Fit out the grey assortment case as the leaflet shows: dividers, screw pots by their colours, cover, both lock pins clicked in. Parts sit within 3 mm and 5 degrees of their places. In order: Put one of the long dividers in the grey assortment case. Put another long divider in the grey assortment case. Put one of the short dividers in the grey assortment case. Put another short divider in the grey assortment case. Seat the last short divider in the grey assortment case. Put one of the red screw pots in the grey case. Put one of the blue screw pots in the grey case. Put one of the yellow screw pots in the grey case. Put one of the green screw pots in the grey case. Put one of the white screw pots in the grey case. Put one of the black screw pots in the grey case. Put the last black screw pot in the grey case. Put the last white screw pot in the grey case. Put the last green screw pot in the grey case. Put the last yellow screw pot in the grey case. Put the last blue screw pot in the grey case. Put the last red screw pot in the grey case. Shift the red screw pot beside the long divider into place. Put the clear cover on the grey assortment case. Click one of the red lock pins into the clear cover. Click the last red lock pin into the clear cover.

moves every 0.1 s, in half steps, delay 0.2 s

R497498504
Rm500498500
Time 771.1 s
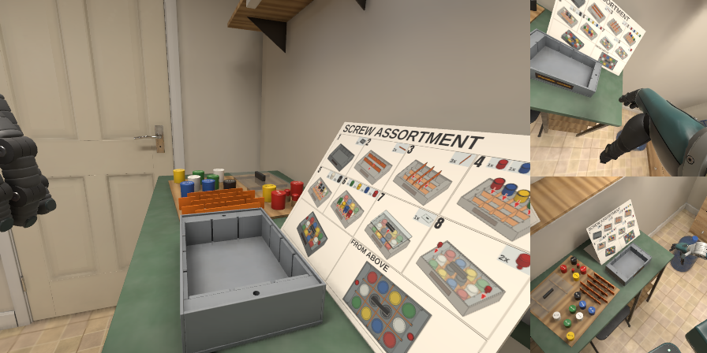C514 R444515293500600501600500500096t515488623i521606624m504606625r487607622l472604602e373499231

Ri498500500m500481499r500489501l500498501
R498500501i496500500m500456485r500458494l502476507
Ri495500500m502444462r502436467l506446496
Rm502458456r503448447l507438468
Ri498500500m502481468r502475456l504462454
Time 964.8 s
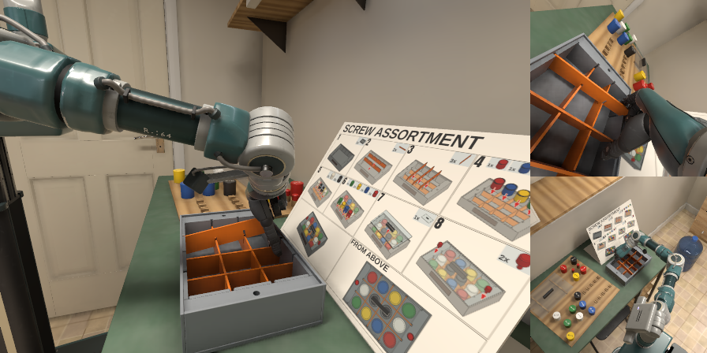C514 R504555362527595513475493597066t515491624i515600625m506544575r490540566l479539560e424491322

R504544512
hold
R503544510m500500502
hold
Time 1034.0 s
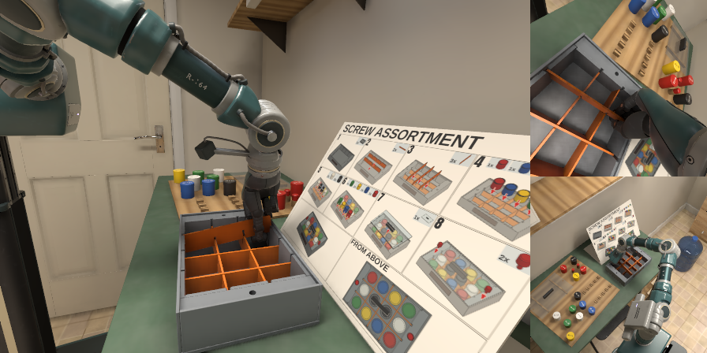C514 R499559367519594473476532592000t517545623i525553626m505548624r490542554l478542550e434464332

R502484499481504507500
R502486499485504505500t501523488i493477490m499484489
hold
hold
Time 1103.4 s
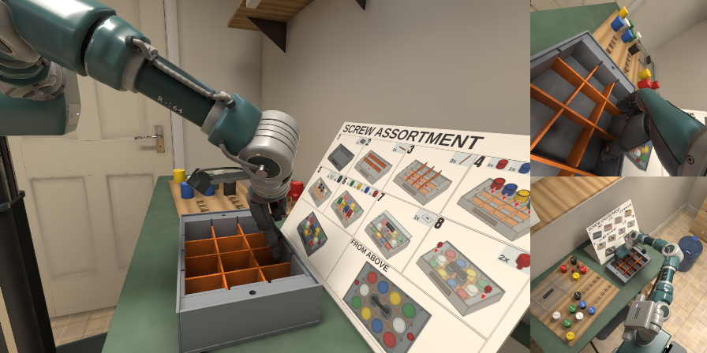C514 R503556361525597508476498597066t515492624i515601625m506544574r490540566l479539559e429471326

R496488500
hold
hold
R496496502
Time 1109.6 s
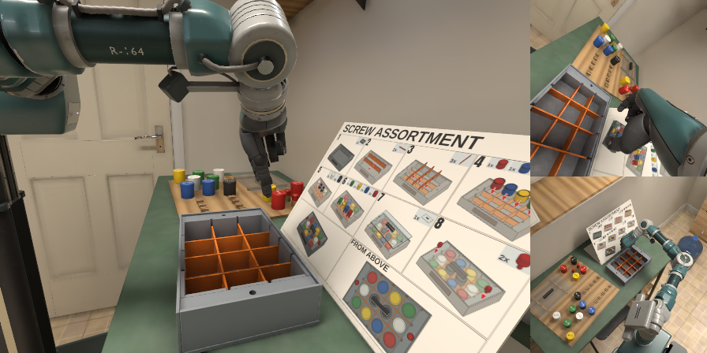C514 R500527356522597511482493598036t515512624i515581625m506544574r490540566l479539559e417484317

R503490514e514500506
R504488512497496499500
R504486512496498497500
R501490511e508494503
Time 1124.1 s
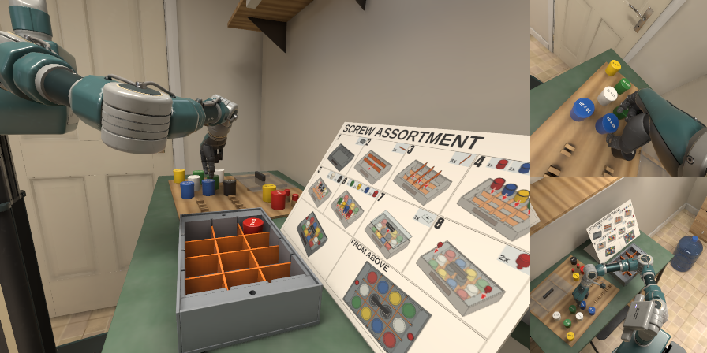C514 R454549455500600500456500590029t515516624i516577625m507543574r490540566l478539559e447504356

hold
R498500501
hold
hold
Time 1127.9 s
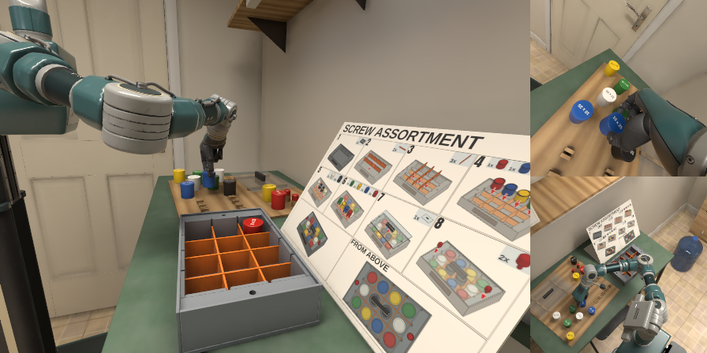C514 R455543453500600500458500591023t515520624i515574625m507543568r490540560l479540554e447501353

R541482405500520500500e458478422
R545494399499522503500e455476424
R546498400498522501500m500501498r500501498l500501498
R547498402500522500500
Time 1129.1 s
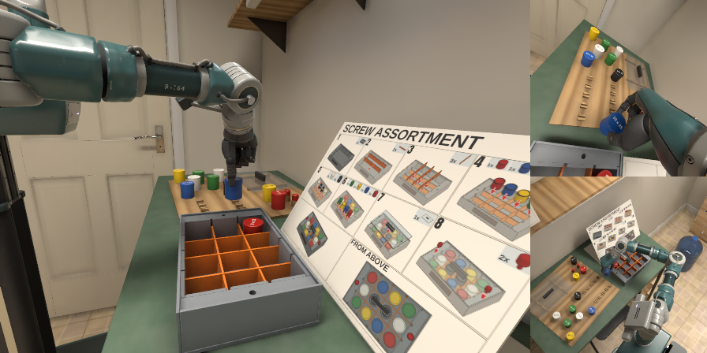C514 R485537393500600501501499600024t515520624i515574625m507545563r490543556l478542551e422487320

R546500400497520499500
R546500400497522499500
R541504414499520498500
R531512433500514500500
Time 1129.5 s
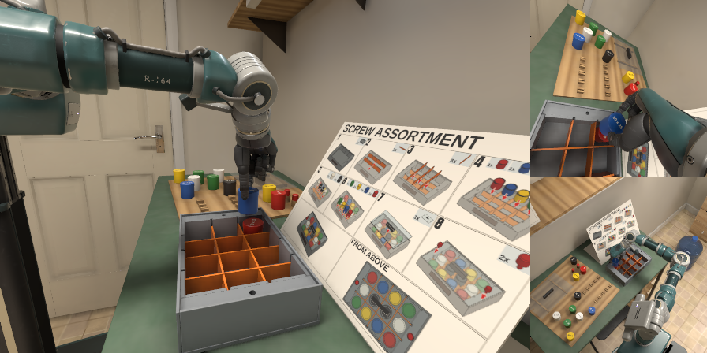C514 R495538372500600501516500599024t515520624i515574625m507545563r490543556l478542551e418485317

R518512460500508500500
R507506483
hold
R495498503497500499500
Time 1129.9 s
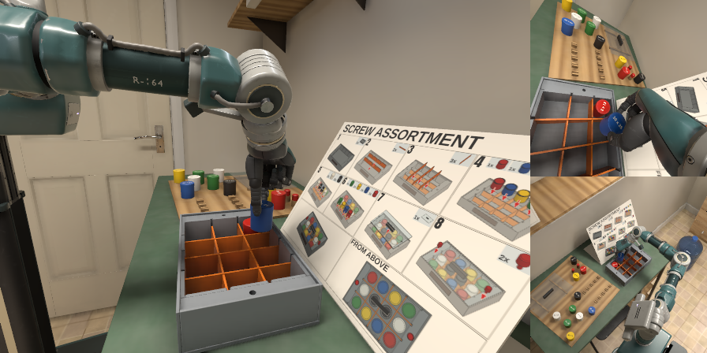C514 R500540362499600501523499597024t515520624i515574625m507545563r490543556l478542551e418485317

hold
hold
R497508499
R497522499502500499500
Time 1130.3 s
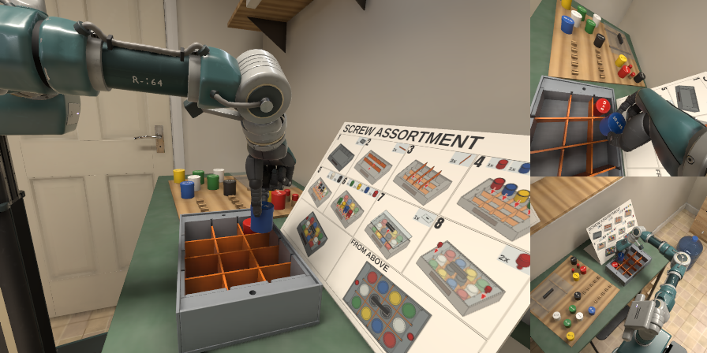C514 R500540362500600500523500597024t515520624i515574625m507545563r490543556l478542551e418485317

R497538499
R496546502
R496546502
R496540502
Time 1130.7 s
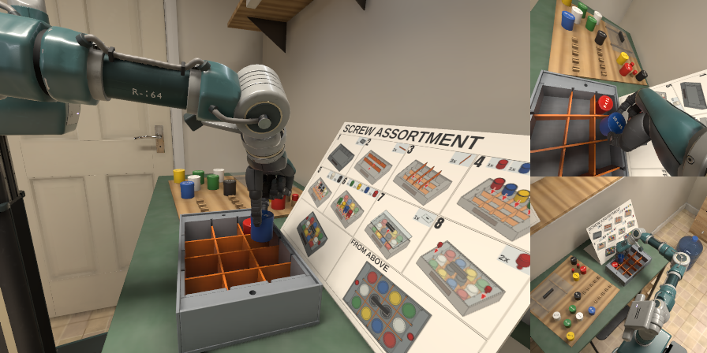C514 R500547362500600501523499597024t515520624i515574625m507545563r490543556l478542551e419486318

R496528500
R496518502
R496508502
hold
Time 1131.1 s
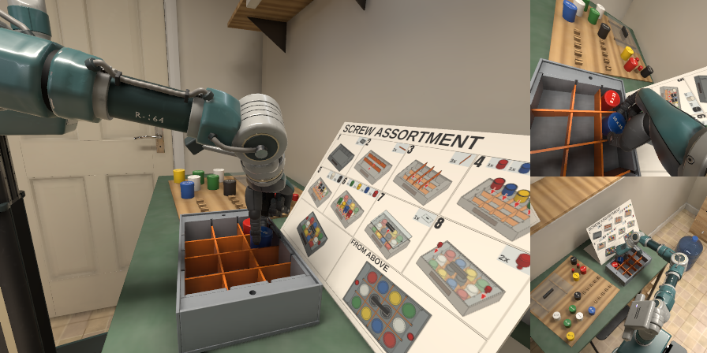C514 R500554362500600501523499597024t515520624i515574625m507545563r490543556l478542551e419488318

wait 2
R498498501t500506499i501494499
Rt499500500i500499500
Rt500499500i500501500
Rt500499500i500502500
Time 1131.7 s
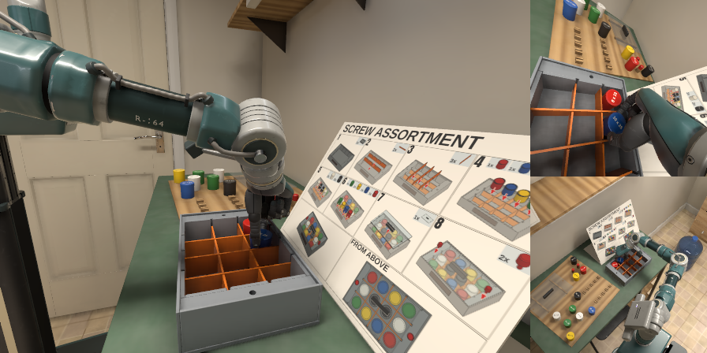C514 R500555362500600501523499597025t515520624i515574625m507545563r490543556l478542551e420488318

Rt501498500i500502500
Rt500497500i500503500
Rt500494500i500505500m500499504r500498504l500498503
Rm500499506l500499503
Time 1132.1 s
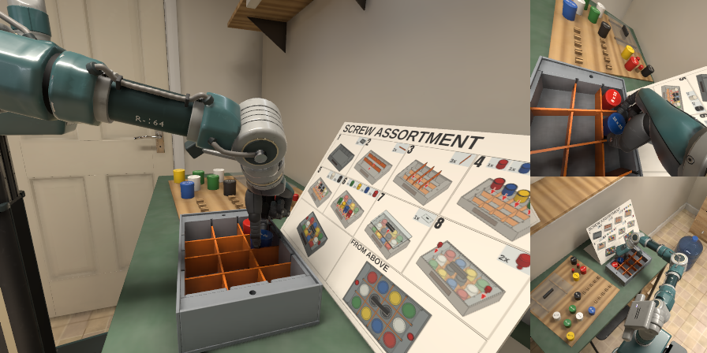C514 R500555362500600501523499597028t515518624i515576625m507545563r490543556l478542551e420488318

Rt500497500r500498507l501498506
Rm500500506l501500504
R496484502m500500506r500499504l500500503
R497460504r500500502l500500502
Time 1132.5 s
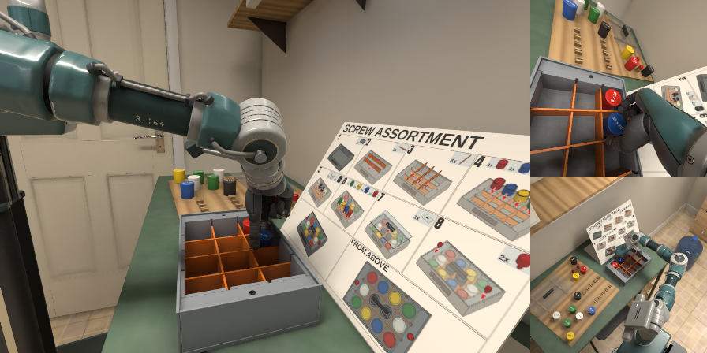C514 R500555362500600501523499597035t515513624i515581625m507544568r490541561l478540555e420488318

R498444523r500500502e502486499
R501448560r500500502e513494509
R503464590l500500501
R505482607
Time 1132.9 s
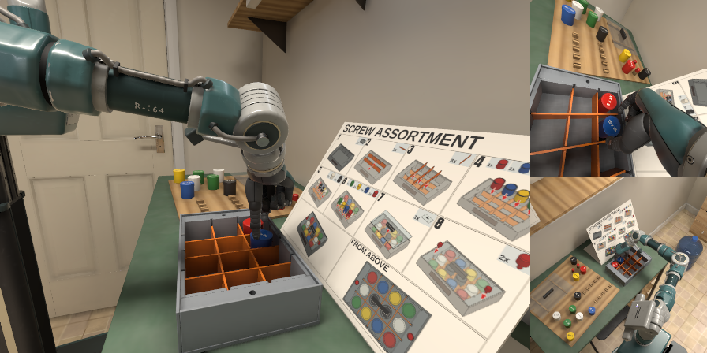C514 R500547365500600501523499597035t515512624i515581625m507544574r490540565l478540558e420486319

R504492610
R503496611l501499501
R503498611
R504498610499500498500
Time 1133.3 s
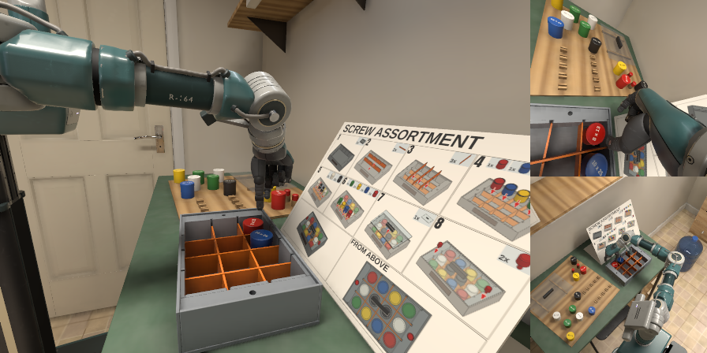C514 R501543386499600501523499597035t515512624i515581625m507544574r490540566l478540559e427490325

R504500610e546518551
R504500610e549512556
R504498610
R504498610
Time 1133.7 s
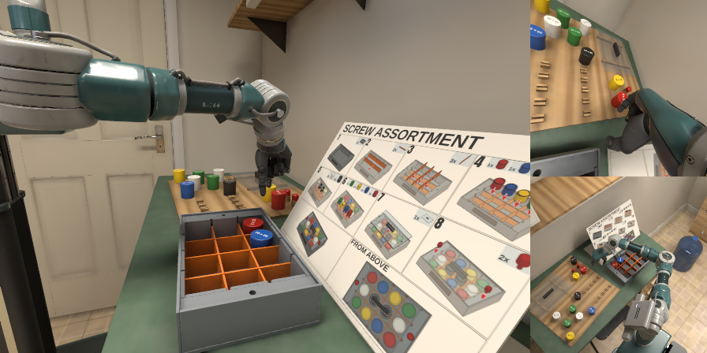C514 R503543409500600500523500597035t515512624i515581625m507544574r490540566l479539560e437494335

R504502610
R504508610499500498500
R502518593
R500528563
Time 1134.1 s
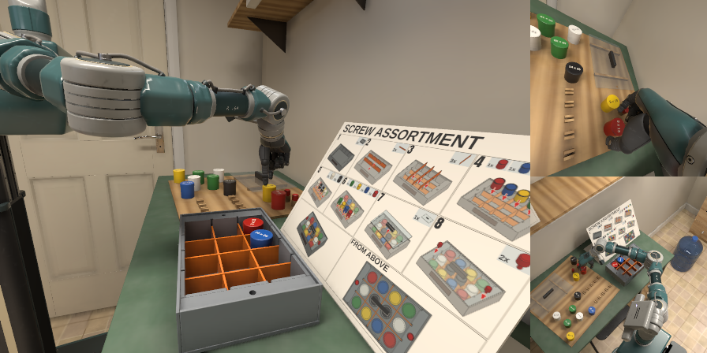C514 R504544432499600501523500597035t515512624i515581625m507544574r490540566l479539560e446497350

R498528532
R496516511
hold
hold
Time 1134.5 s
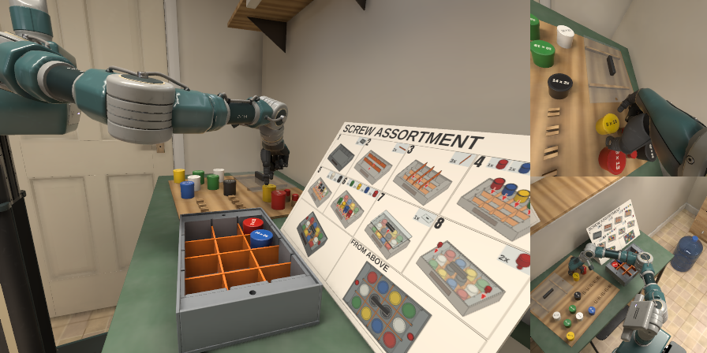C514 R504549444499600500523500597035t515512624i515581625m507544574r490540566l479539560e448500356

hold
R499510503
R499520503
R497524504
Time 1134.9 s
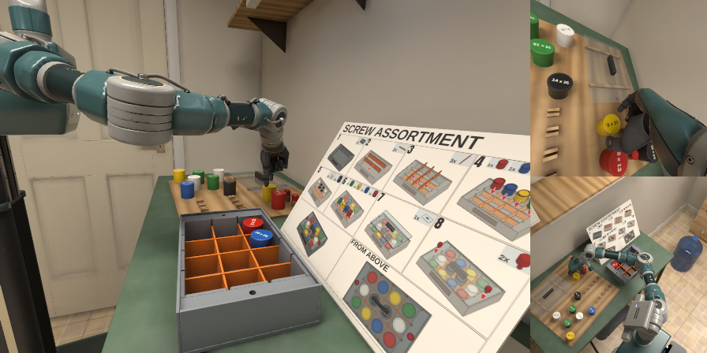C514 R504549444500600500523500597035t515512624i515581625m507544574r490540566l479539560e448500356

R496520502
R496514500
Re501498502
R498498501
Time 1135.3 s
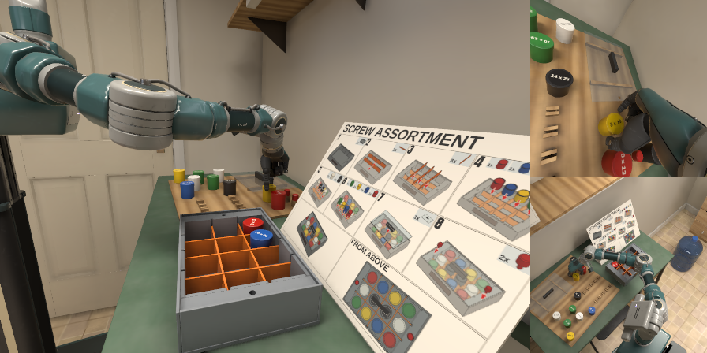C514 R505554444500600500523500597035t515512624i515581625m507544574r490540566l479539560e448502357

hold
Rt500503500i500497500
Rt500505500i500495500
Ri500495500
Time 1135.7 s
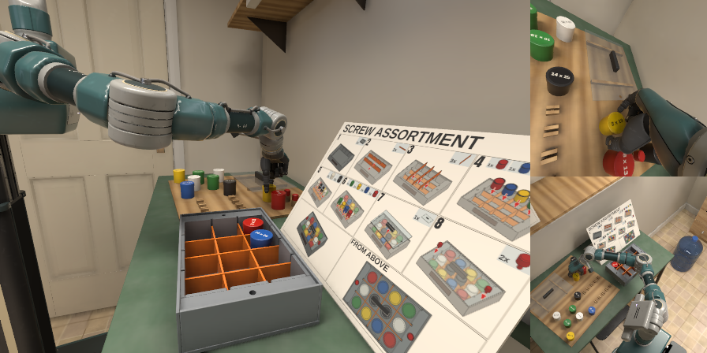C514 R505554444500600500523500597035t515513624i515580625m507544574r490540566l479539560e448502357

Rt500504500i500495500
Rt500504500i500495500
Rt500504500i500495500
Rt500501500i500499500
Rt501505499i501495499r500500499l500500499
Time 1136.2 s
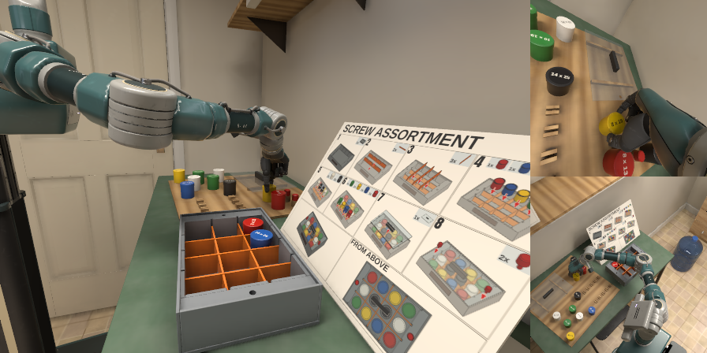C514 R505554444500600500523500597026t515519624i515574625m507544574r490540565l479539559e448502357

Rt501509498i501491498m500500497r500500497l500500497
Rt501511498i501489498
R496494502m500500497r500500497
R496470502t500512498i501488498m500500497r500500497l501501498
R498442496m500500497l501501498
R499418480m500500497r500500497l501501498
R496416457t501512498m500500497r500500497l500500498
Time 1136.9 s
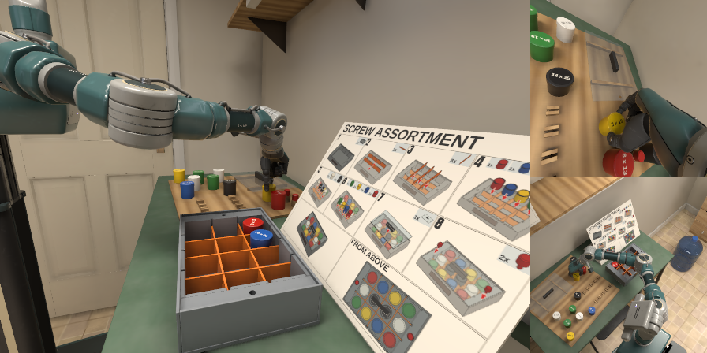C514 R505551444500600500523500597025t515519624i515573625m507544569r490540561l479540556e448500356

R496438426
R494468400i502489498m500500497r500501498l500500498e468478433
R496490386e459484429
R495496384m500500497r499501498l500501498e458488434
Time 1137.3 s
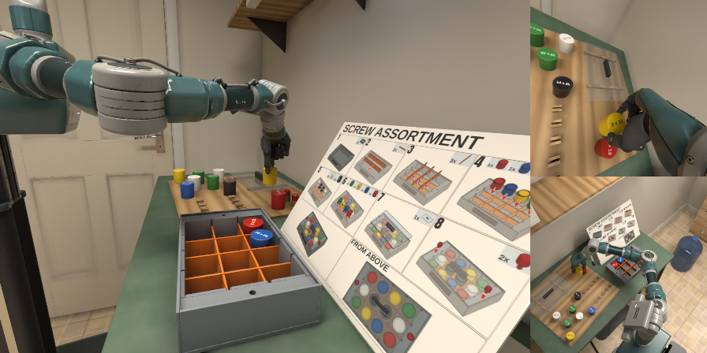C514 R505537432500600500523500597025t515519624i515573625m507544566r491540559l479540553e444494346

R494498386e456488439
R494498386499500503500e457486446
R496498386m500501499r500502499l500501499
R496498386
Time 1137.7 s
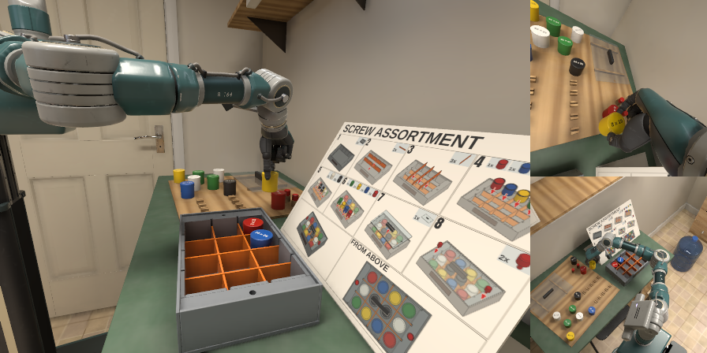C514 R504536408500600501523499597025t515519624i515573625m507544563r490541557l478541551e435491332

R496498386
R497498385
R495498384
R496498386
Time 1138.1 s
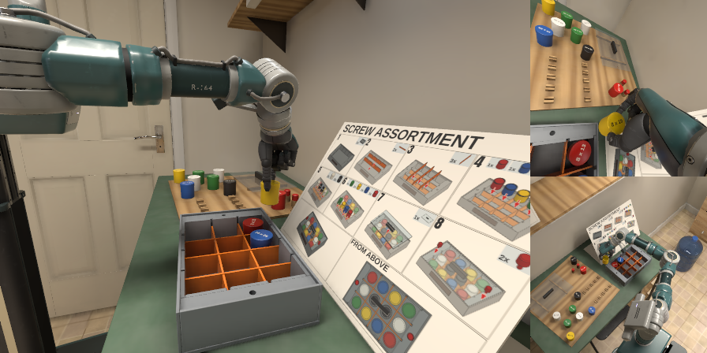C514 R504536384500600500523500597025t515519624i515573625m507545562r490543556l478542551e427488324

R496498386500500500500
R496502390
R496508408
R496512435
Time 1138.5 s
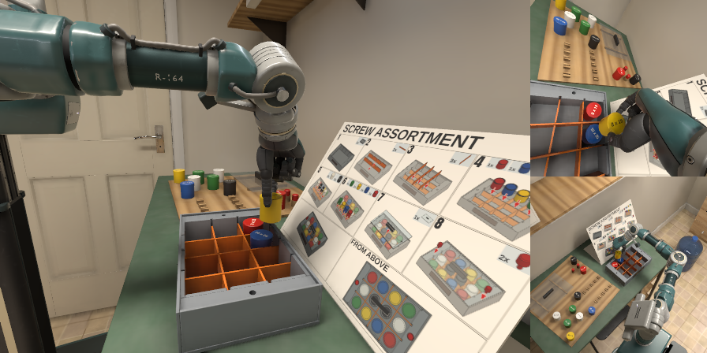C514 R504537360500600500523500597025t515519624i515573625m507545562r490543556l478542551e421485319

R496510466
hold
hold
hold
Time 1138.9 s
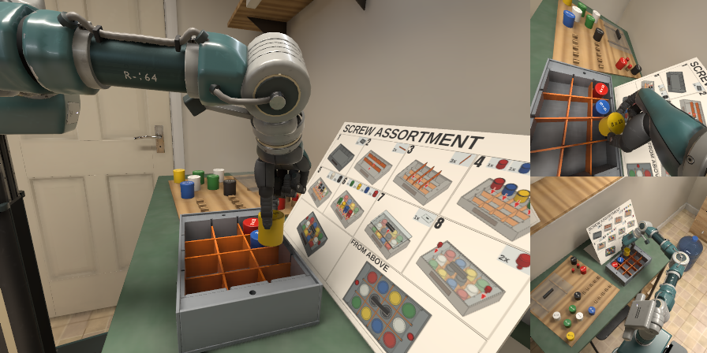C514 R504539348500600500523500597025t515519624i515573625m507545562r490543556l478542551e420485319

hold
R497508504
R498522505503500501500
R496540505
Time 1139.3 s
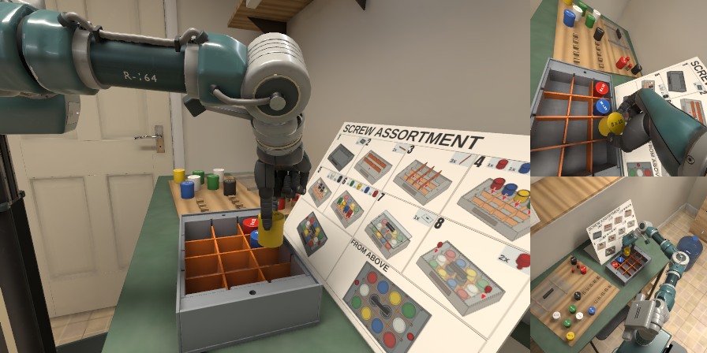C514 R504539348500600500523500597025t515519624i515573625m507545562r490543556l478542551e420485319

R496550502
R496548502
R496542502
R496530502
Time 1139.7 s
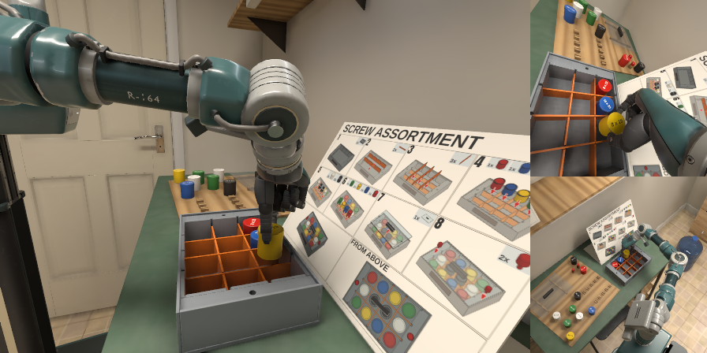C514 R504548348499600501523499597025t515519624i515573625m507545562r490543556l478542551e421488320

R496520502
R496508502
Rt502511498
hold
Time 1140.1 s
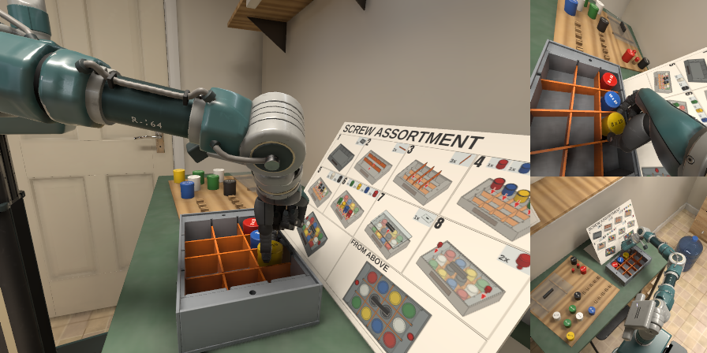C514 R504555349499600501523499597025t515519624i515573625m507545562r490543556l478542551e422489320

hold
hold
hold
hold
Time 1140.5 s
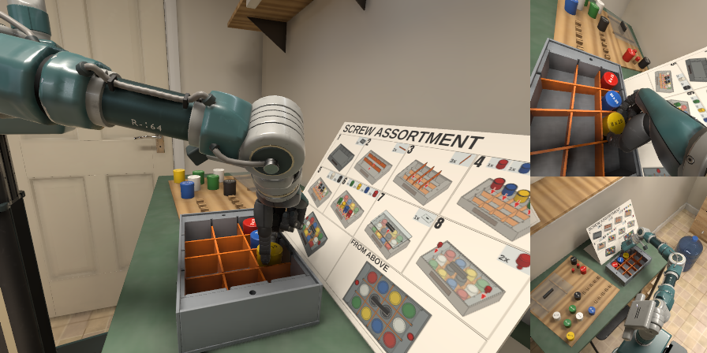C514 R504555349499600501523499597025t516519624i515573625m507545562r490543556l478542551e422489320

hold
Rt500506499i500494499
Rt499500500i500499500
Rt500499500i500501500
Rt500499500i500502500
Rt500498500i500502500
Rt500497500i500503500
Rt500496500i500504500m500499504r500500503l500499503
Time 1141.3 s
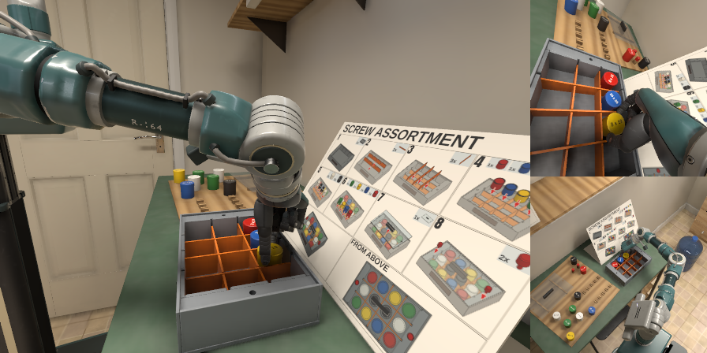C514 R504555349499600501523499597028t516517624i515575625m507545562r490543556l478542551e422489320

Ri500504500m500498507r500499504
Rm500499508r500498507l501498506
Rm500499507l500499503
R496484502m499500505r500500504
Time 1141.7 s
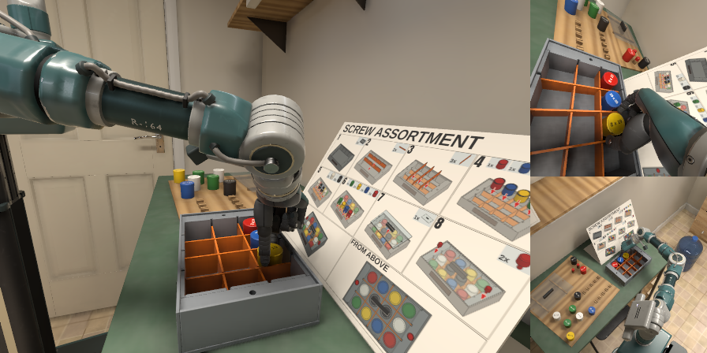C514 R504555348499600501523499597033t515513624i515580625m507543569r490541560l478540554e422489320

R496458505r500500502l500500502
R486442525498500496500r500500502
R471448562499498494500m500500501
R459466591497496490500r500500502l500500502
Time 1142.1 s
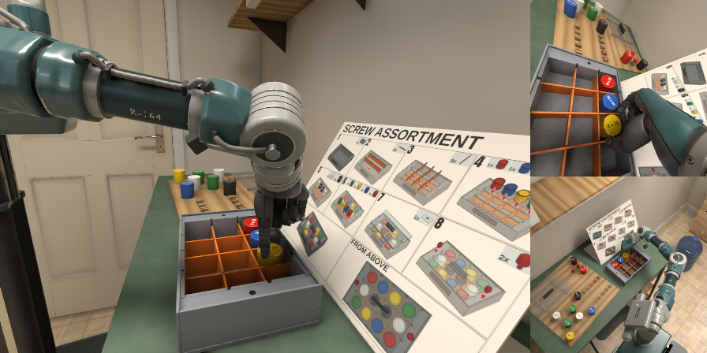C514 R503548350500600501523499597034t515513624i515580625m506543573r490541564l478540557e420487319

R452482605497496490500r500499501
R452494608497496490500l501500501
R453498607499496489500
R453500607499496489500
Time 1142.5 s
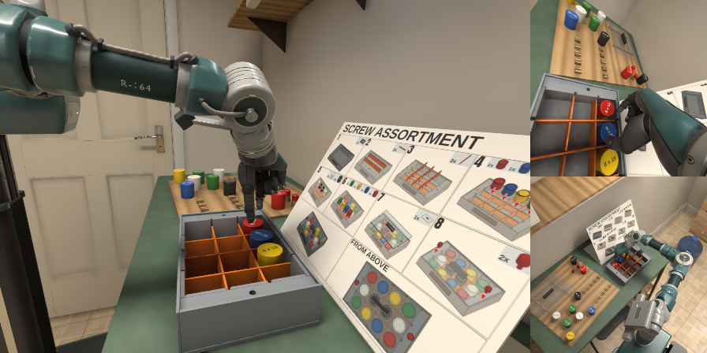C514 R495543370507600499521500598034t515513624i515580625m506543574r490540566l478540559e415483315

R452500608499496489500
R452500609499496489500
R452498608499496489500
R453498607499496489500e529516517
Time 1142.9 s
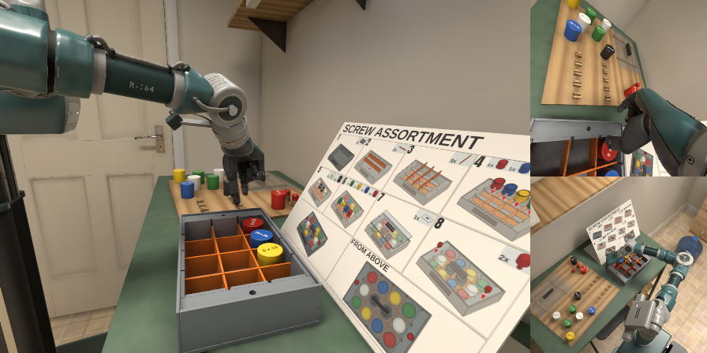C514 R486543392515599498518500598034t515513624i515580625m506543574r490540566l479540559e416484316

R453498607498496487500
R454498609498496487500
R452500608499496489500
R453500607499496489500
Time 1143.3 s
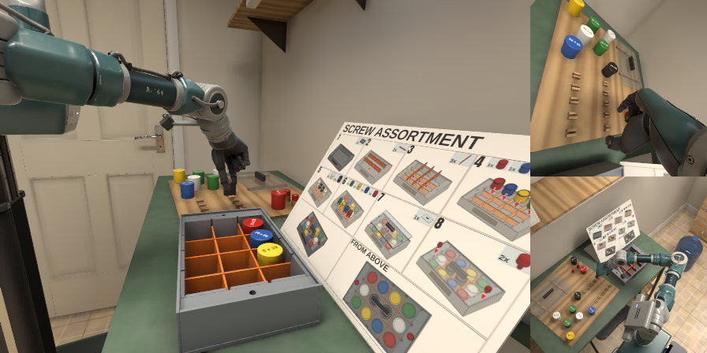C514 R477543414523597497515500599034t515513624i515580625m506543574r490540566l479540559e423488321

R453498607499496489500
R453498607498496487500
R453498607498496487500e557538577
R453500607498496487500
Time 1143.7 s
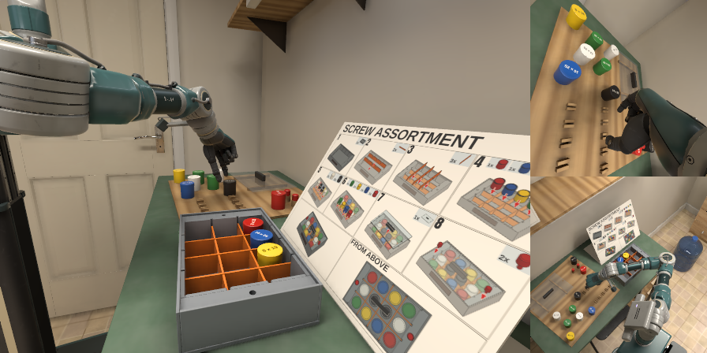C514 R468543436530595497512500599034t515513624i515580625m506543574r490540566l479540559e435497333

R453500607499496489500
R453502607501496488500
R455506606501496488500
R460518590499496489500
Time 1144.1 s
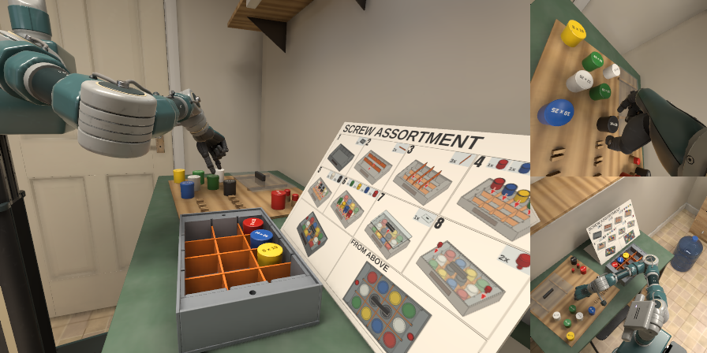C514 R459543458537593497509500600034t515513624i515580625m506543574r490540566l479540559e445506354

R469532563498496492500
R482532531500498496500e502518530
R490516512
hold
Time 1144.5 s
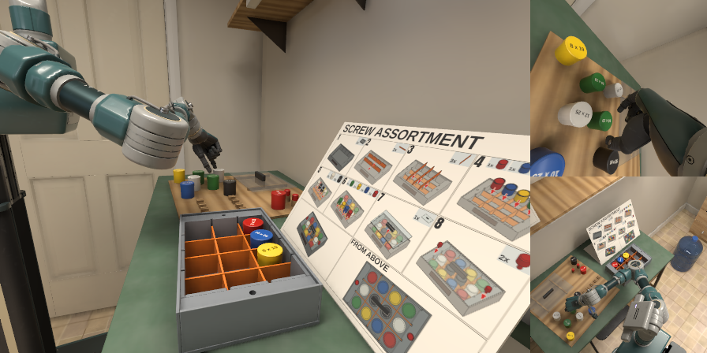C514 R453548472542591497507500600034t515513624i515580625m506543574r490540566l479540559e448513369

hold
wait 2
R498502501
hold
hold
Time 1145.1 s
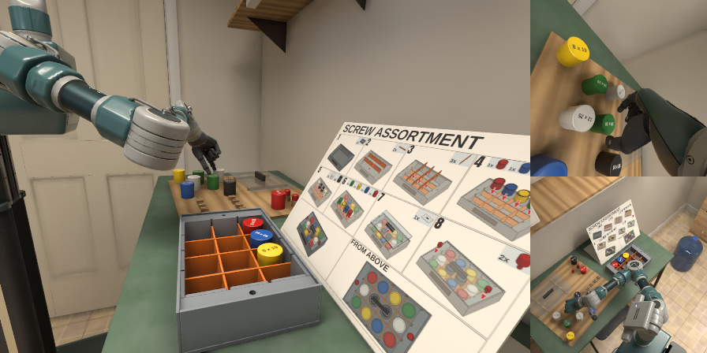C514 R453549472542591497507499600034t515513624i515580625m506543574r490540566l479540559e448513369

hold
R496510500
R494520496
R494528496
R495526498
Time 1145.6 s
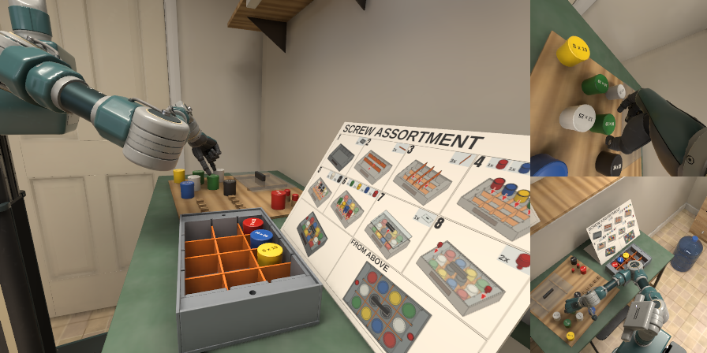C514 R453550472542591497507500600034t515513624i515580625m506543574r490540566l479540559e448514368

hold
R496504502
hold
hold
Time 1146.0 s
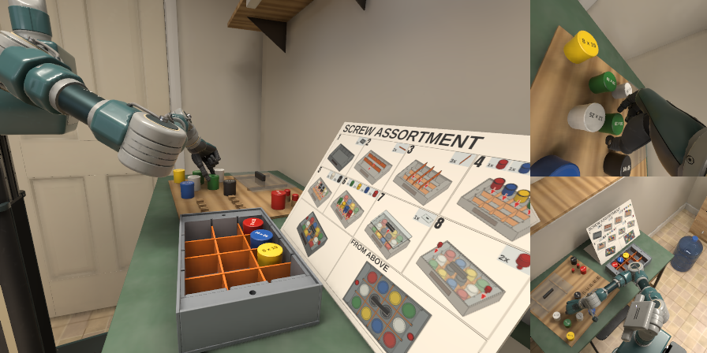C514 R453554472542591497507500600034t515513624i515580625m506543574r490540566l479540559e447515368

Rt500503500i500497500
Rt500505500i500495500
hold
Rt500504500i500495500
Rt500504500i500495500
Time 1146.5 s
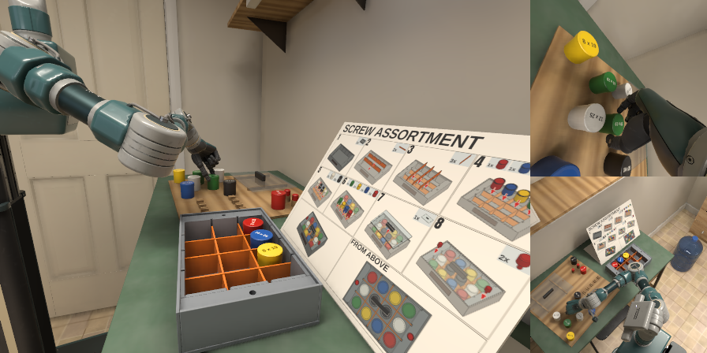C514 R452555472542591497507500600028t516517624i515576625m506543574r490540566l479540559e447516368

Ri500495500
Rt499500500i499500500
Rt500506499i501493499m500500499
R498500501t500513498i501487497m500500497r500500497l500500498
Rt501519496i502481495
R498496501m500500497r500500497l500500497
R498474501t501519496i502482496m500500497r500500497
